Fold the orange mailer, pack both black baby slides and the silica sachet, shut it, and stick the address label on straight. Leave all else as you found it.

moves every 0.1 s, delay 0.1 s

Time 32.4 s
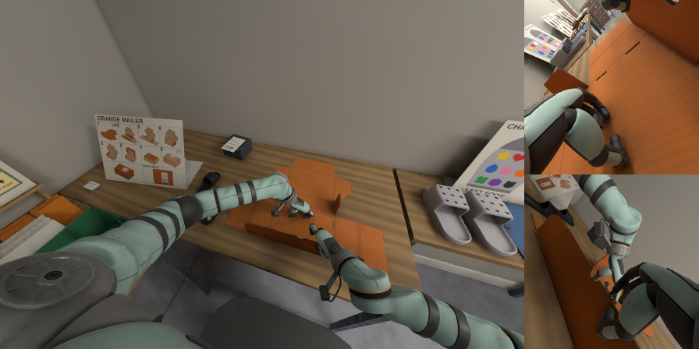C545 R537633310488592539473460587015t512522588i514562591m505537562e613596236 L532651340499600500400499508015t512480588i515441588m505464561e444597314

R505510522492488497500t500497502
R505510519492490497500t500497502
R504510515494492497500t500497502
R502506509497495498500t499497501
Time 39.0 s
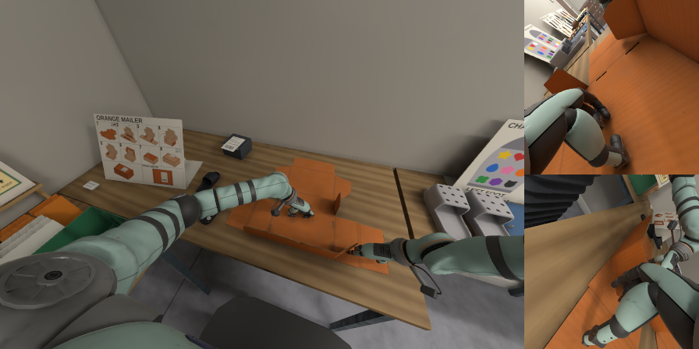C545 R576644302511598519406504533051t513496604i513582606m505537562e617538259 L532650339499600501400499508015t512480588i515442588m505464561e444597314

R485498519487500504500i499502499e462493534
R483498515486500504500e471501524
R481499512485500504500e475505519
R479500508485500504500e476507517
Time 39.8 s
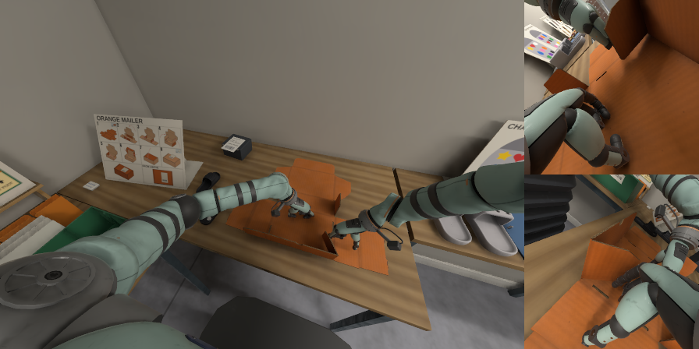C545 R560644311498598479405505531051t513496604i512582605m505537562e591537282 L532651339499600501400499508015t512480588i515442588m505464561e444597314

R481500491492501503500i501502500e497506502
R485500489494501502500e502504499
R489499490497500501500e505503498
R494499495
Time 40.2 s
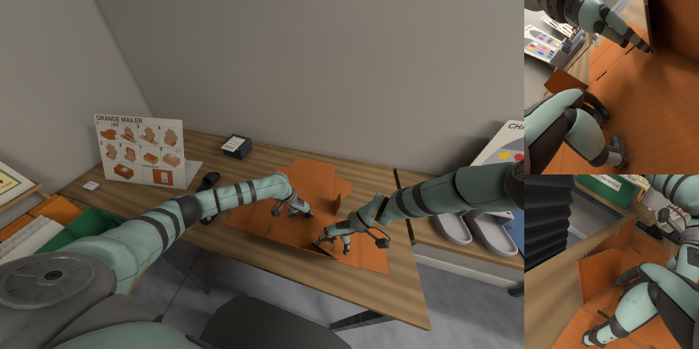C545 R552644307494594467405505531052t513496604i512583605m505537562e589540283 L532651339499600501400499508015t512480588i515441588m505464561e444597314

hold
R500499500
Ri501500501
hold
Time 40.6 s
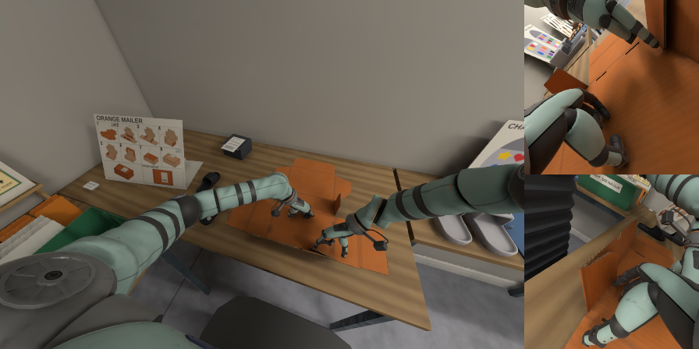C545 R550644305494594466405505531052t513496604i513584605m505537562e590540283 L532651339499600501400499508015t512480588i515441588m505464561e444597314

hold
Ri500499500
Ri500498500
L500499500500500500500
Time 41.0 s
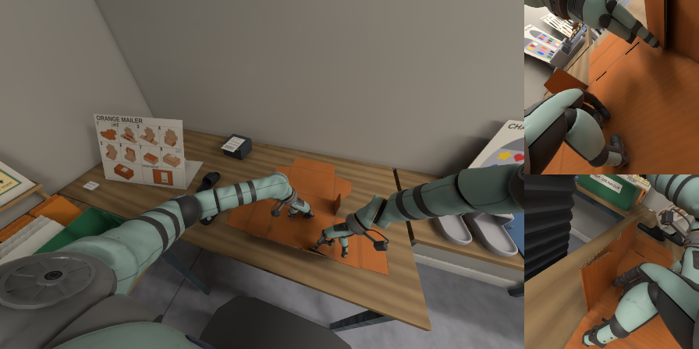C545 R550644305494594466405505531052t513496604i513584606m505537562e590540283 L532651339499600501400499508015t512480588i515441588m505464561e444597314

Ri500499500
hold
hold
hold
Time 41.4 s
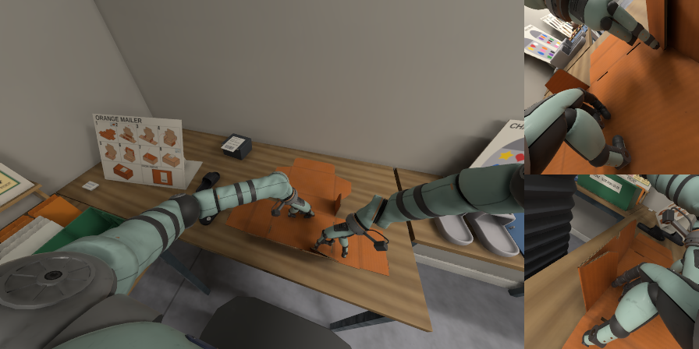C546 R550644305494594466405505531051t513496604i513582605m505537562e590539282 L532650338499600500400499509017t514482590i514441590m505464561e444596313

L500498499
hold
hold
Ri500501500
R501498500t500502499i500498498
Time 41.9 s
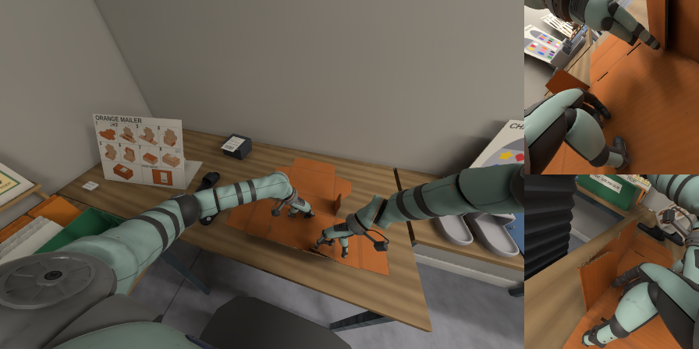C546 R550644305494594466405505531051t513496604i513582605m505537562e590539282 L532650338499600500400499509018t513483590i514440590m505464561e444596313

R507493505502500499500t500506496i500492491 Lt501503506i499495507m500500501
R514487510505500499500t500512489i500488487e512494493 Lt501512512i498485513
R518480511507500498500t500511488i500490488e520489487 Lt498519513i498481514m500500501
R520474509508500497500t500510490i501491493e522482483 L497505499t498522509i499477510
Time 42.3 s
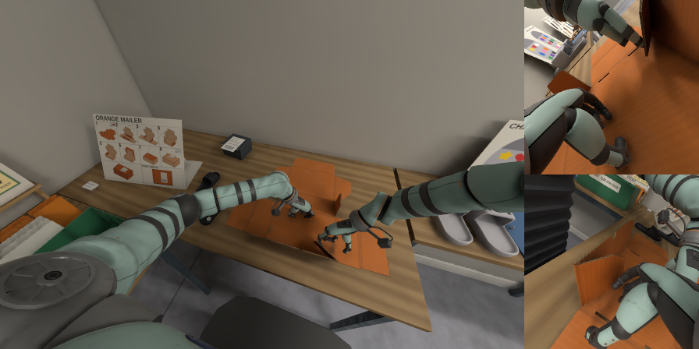C546 R554641307495595470405505531039t513503600i513573598m505537562e593537280 L533649339500600501400500508019t514483595i514440596m505464562e444596314

R519468506509500497500t500509495i501490498e522476480 L489512502t500523504i500475504
R514466507509500497500t501509498i501495500e519473478 L482515504499500502500t501520499i501473499
R495473515509503498500t501505499i501495500 L482504503t500505499i501475495
R476484524510507499500i500498500 L486487500t500498501i501489497
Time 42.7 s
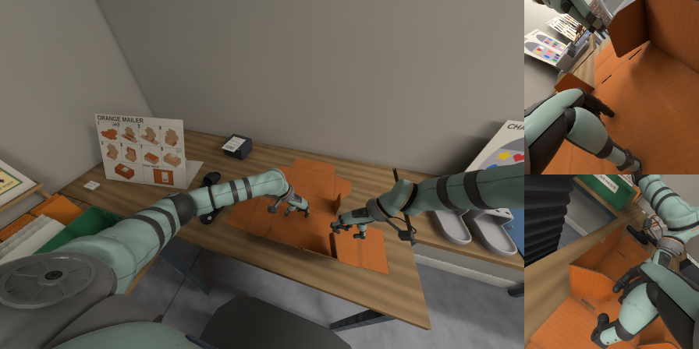C545 R562628312500599484406505532021t513515591i514562592m505537562e603528273 L529646340502600500400502509051t513507604i513423607m505464562e440596315

R465496527510509499500 L489466496t500487503i500512503m500500499
R460504526508510499500t500501500 L485455490501500502500t500478503i500526504m500500497
R464516525505510499500t499499500i500498499 L474459484504502501500t500500499i499504501m500500501
R471527526503509499500t500503499i501495498m500500498 L465470481506504500500t500501500i499500500m500500501
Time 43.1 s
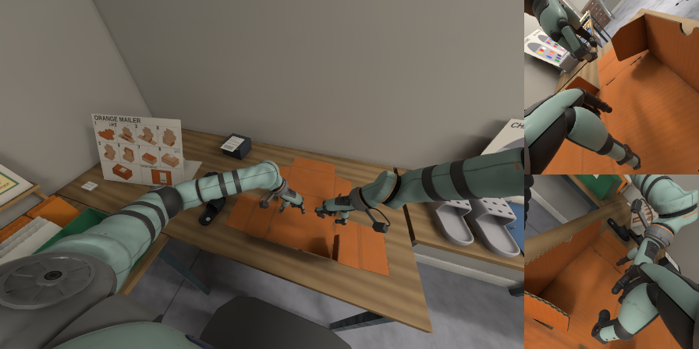C546 R547625323501600497410502545018t514518590i514560592m505537562e594526275 L522635337499600501400499508041t513497607i513423607m505464561e431589316

R477534525502508500500t500501500i500501500m500500501 L459482480507506499500t500494500i500507500m500500499
R483538521501507500500i499502501m500500501 L456490480508507499500t500503499i500498499m500500501
R491537512i499503501m500500501 L455492479508507500500t500495500i500505500m500500499
R497533503 L455493478508507500500t500489500i500510500m500500497
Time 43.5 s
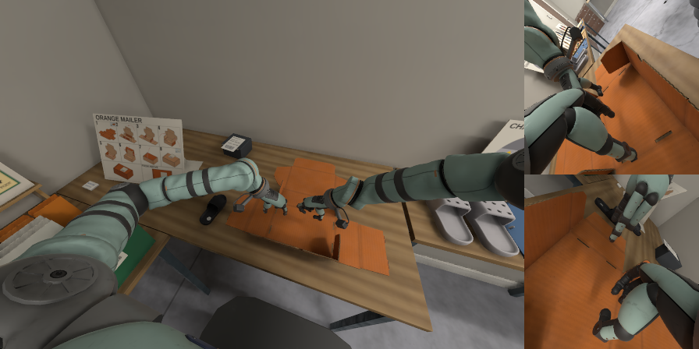C546 R538640334501600498416502555016t514519590i514559591m505536562e584540284 L505626330501599513401499516034t513494607i513429607m505464561e412584312

R500523499501501500500 L455493478509507500500t500508498i500492498m500500501
R500514498 L455493478509506500500
R500511498 L457498479508506500500t500514498i500486498e460479466
R501513497 L461506481507506500500e466480466
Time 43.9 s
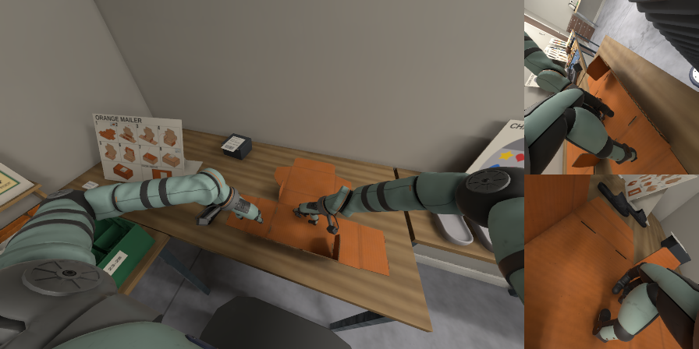C546 R537650336501600499417502556016t514519590i514559590m505537563e582550285 L485623321504596526403497525041t513498605i513423606m505464561e391576300

R501513497 L475519489505504500500
Rt500503501i500498502m500500499 L489530497502502500500
Rt501507500i501494501m500500497 L497534501
Rt501511499i501490499 L500532501
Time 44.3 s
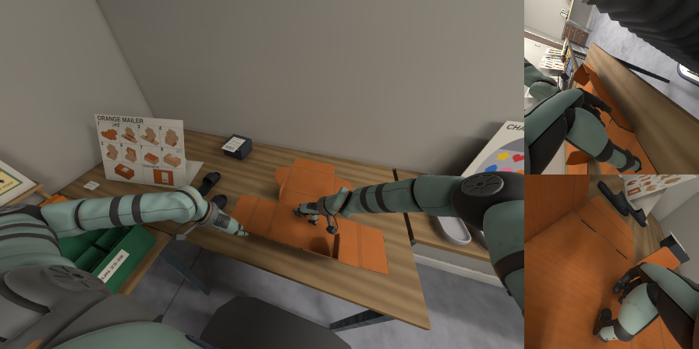C545 R537651338501600500418501557016t514520589i514560589m505537562e583552287 L474632318507594534405496531051t513504604i513418605m505464562e383574291

Rt501510499m500500497 L501518500
R502512496i501493500m500500497
Rt501502502i500497502
Rt501498503i500501504m500500497
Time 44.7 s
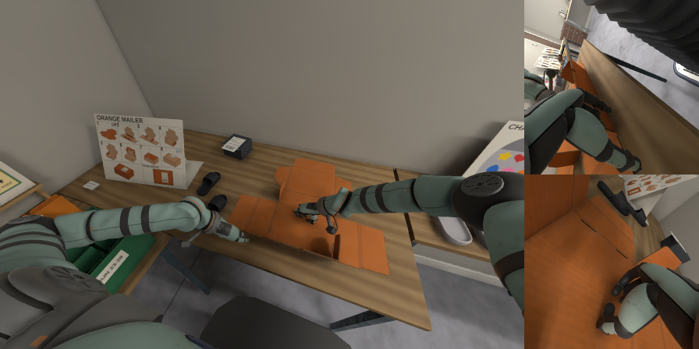C545 R537651337501600500418501557005t514527586i515553587m505537558e583552286 L473641317506594533405496531051t513504604i513418605m505464562e384579288

Rt500496503i499502504 L501499501
Rt500495503i499503504m500500497
Rt500494503i498505504m500501499 L501502504
Rt501493504m500500501 L501508510501501500500
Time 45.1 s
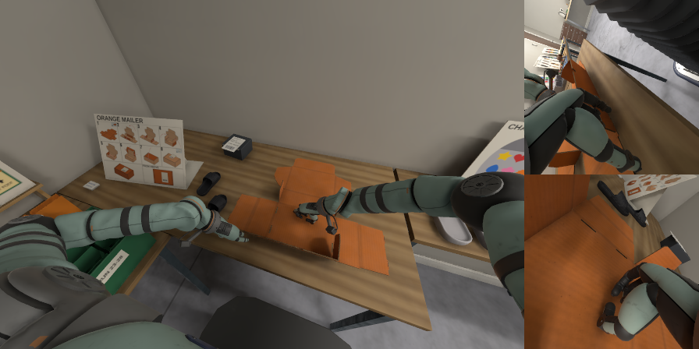C545 R537651337501600500418501557005t514528586i515553587m505537555e583552286 L473641317506594534405495531051t513504604i513418605m505464562e384579288

Rt500493504m500500503 L502510516
L504505520
Ri498506505m500500503 L507500521499500501500
L510499521497500501500
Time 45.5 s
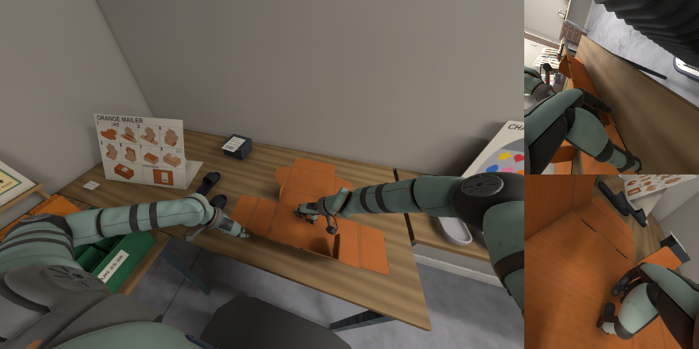C545 R537651337501600500417501557005t514527586i515553586m505537557e583552286 L474645324507594534405495532051t513504604i513418605m505464562e387581291

Rm500500502 L512499520496500502500
Rm500500502 L515498518494500503500
Rt500492504 L518498516492500503500
L521498513490500503500
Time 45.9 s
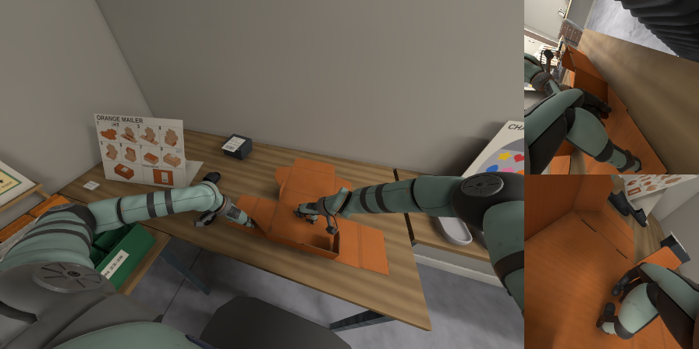C545 R537651337501600500417501556005t514527586i515553587m505537560e583552286 L479645333504596528406495532051t513504604i513418605m505464562e394583299

L522498510489500504500
Rm500500501 L523498507488499505500i499499500
L524498503487499505500i499498500
L524498500486500505500
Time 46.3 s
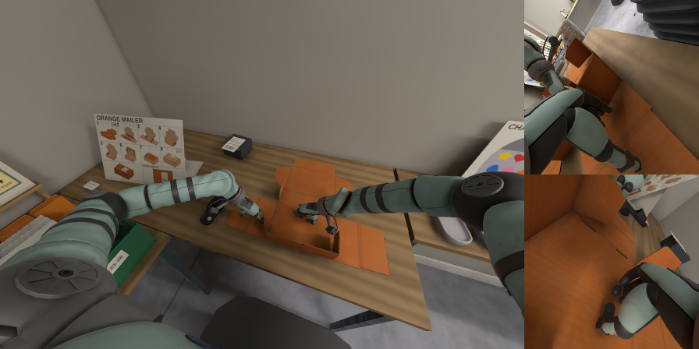C545 R537651337501600500417501556006t514526586i515553587m505536560e583552286 L488645337498599511406495533051t513504604i513418606m505464562e406585309

L523498496486500505500
L522499493487500505500i500499499
L520499489488500504500
L518499486489500504500
